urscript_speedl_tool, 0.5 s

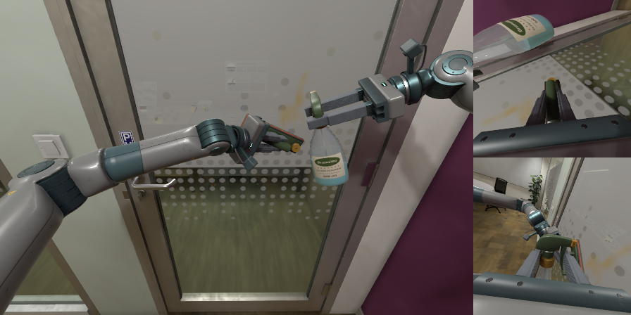R 180 174 495, -89 40 22, 17 -16 97, 52. L 135 298 603, 73 35 58, -42 91 -1, 24. Base. Head 0 30. Camera 695, 0 50 87, 100 0 0

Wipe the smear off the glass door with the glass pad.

speedl(in_tool([0.000, 0.000, 0.000, 0.00, 0.00, 0.00]), a=5) # right
rq_move(157) # right
speedl(in_tool([0.000, -0.244, 0.000, 0.00, 0.00, 0.00]), a=5) # left
rq_move(254) # left
set_base([0.000, 0.000, 0.000])
set_head([0.00, 0.00])
